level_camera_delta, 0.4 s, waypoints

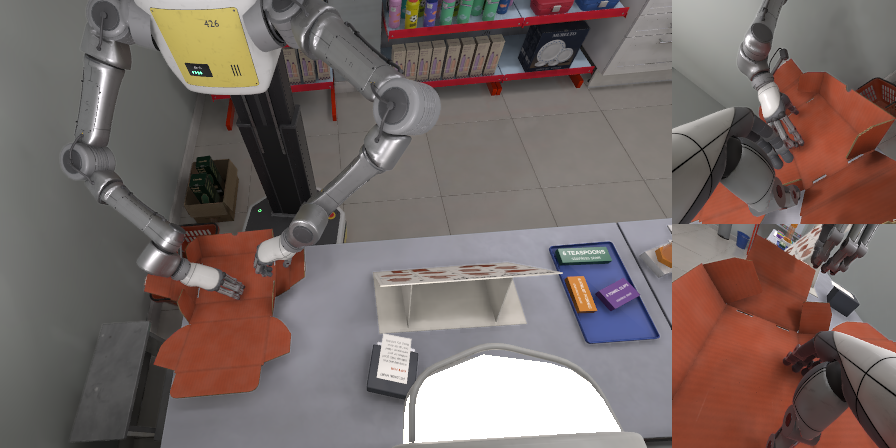R -439 1067 444, 4 100 8, 96 -2 -27, 104, tips 9 -10 133, 25 113 135, 6 112 135, -11 113 131. L -237 937 447, -4 100 -3, 99 4 13, 29, tips 15 -28 134, 25 -72 135, 6 -73 135, -11 -72 131. Base. Camera 1886, -6 85 52, 100 7 0

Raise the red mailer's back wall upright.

R515505519482475502499t500500500i500499500m500500500r500501500 L492507473499501501486t501493499i500504499m500503500r500500500 B500500500
